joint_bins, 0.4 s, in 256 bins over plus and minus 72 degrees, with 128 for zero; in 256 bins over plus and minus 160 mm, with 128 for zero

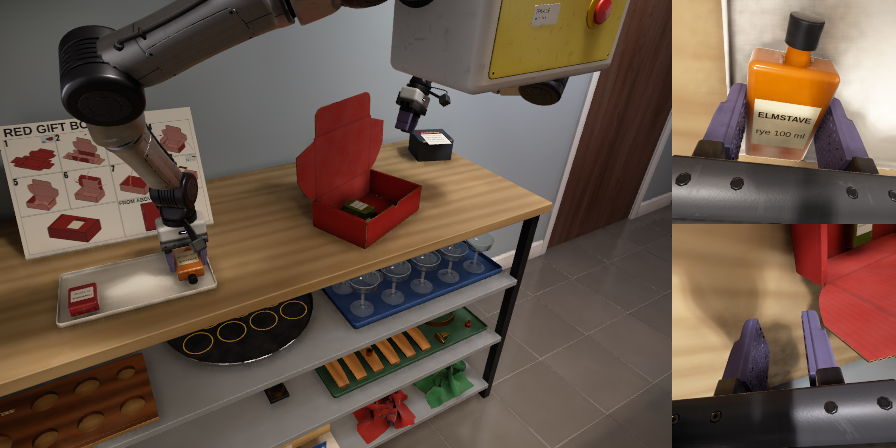R joints 28 35 -35 82 72 -88 3, 494 -252 177, -16 44 -88, -30 83 47, 30. L joints 52 56 -109 81 69 -38 32, 384 431 28, 0 0 -100, 13 99 0, 56. Torso joints 620. Base. Camera -481 600 622, 72 -46 -52, -53 -85 2

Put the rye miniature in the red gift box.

128 128 128 128 128 128 128 82 130 131 128 132 127 126 129 129 128 128 128 128
